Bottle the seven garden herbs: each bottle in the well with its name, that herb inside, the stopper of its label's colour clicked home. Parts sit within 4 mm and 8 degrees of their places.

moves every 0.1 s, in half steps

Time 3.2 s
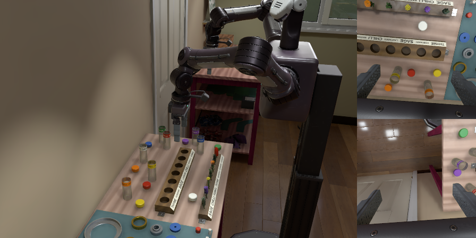C526 R543641680500600500477500403110e614566701 L502655533500600500477500403110e552564481

R508496501 L506496499
hold
hold
L502500498
hold
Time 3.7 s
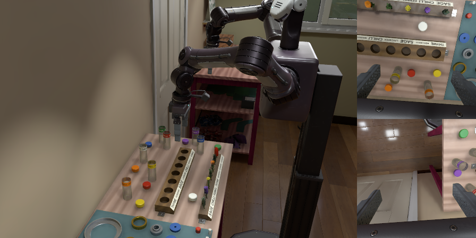C526 R544640680500600500477500403110e615566701 L503655533500600500477500403110e552564480

hold
L503498496
L501496492502498502500
L498496486502496502500
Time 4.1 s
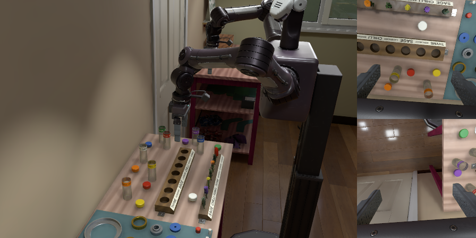C526 R544640680500600500477500403110e615566701 L502655532499600501478501402110e553565479

L497496479502494502500e509498493
L495494473504494503500e516498488
L494494469506492503500e520504483
L493494465508490503500e523510479
